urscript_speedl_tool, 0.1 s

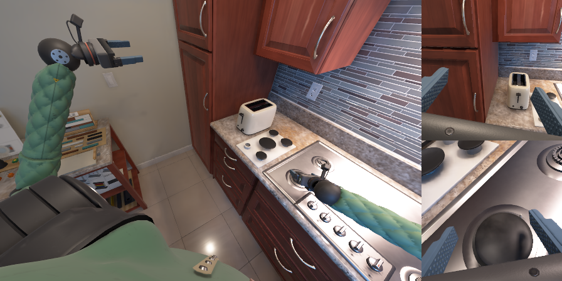R 484 643 414, 16 59 79, 98 0 -20, 95. L -297 124 619, 76 7 65, 61 26 -75, 110. Base. Head 26 44. Camera 702, 0 69 72, 100 0 0

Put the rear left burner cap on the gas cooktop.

speedl(in_tool([0.144, -0.177, 0.010, 0.23, 0.02, -0.17]), a=5) # right
rq_move(46) # right
speedl(in_tool([0.000, 0.000, 0.000, 0.00, 0.00, 0.00]), a=5) # left
rq_move(0) # left
set_base([0.000, 0.000, 0.00])
set_head([0.00, 0.00])
